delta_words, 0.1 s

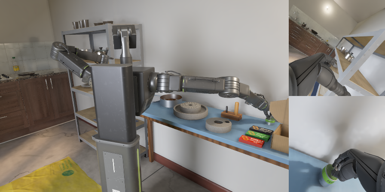R 761 505 1127, 31 94 11, 89 -33 31, 6, tips 13 33 104, 20 51 105, 5 51 105, -8 33 52, -18 33 46. L -305 133 1579, 41 15 90, 90 6 -42, 81, tips 13 10 103, 18 -89 104, 3 -89 105, -11 -90 102, -24 -88 86. Base. Camera 556, -1 28 96, 100 5 0

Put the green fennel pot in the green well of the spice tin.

R left 10 up 35 away 8 ccw 3 close 6t501508497i499496499m500494497r500500498l501501498 L right 0 B500500500
